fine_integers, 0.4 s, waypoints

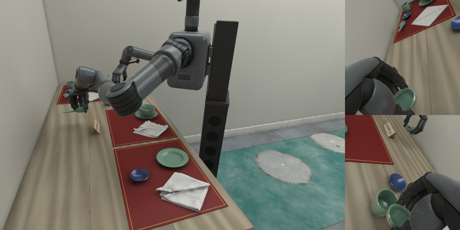R 540 -246 877, 0 -1 -100, 27 96 -1, 34, tips 17 19 124, 25 68 124, 6 70 125, -14 63 121. L 542 194 877, 0 0 -100, -88 48 0, 34, tips 17 -22 123, 26 -72 125, 6 -73 125, -14 -67 121. Base. Camera -99 1061 1319, 18 -89 -42, -97 -22 5
53962,-24646,87721,-4320,-31116,99,3380,1665,1879,12355,2546,6822,12420,560,6996,12467,-1405,6345,12115,54248,19380,87713,16003,-26987,30,3395,1685,-2180,12344,2576,-7150,12451,560,-7300,12469,-1438,-6708,12071,0,0,0

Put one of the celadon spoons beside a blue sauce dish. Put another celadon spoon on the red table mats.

53762,-24278,87705,-4066,-31169,68,1936,1765,2679,12255,2546,6422,12420,560,6596,12367,-1415,6258,12099,54228,19528,87765,16166,-26899,22,1895,1702,-2981,12228,2583,-6926,12373,560,-6830,12360,-1458,-6728,12064,-23,0,-1
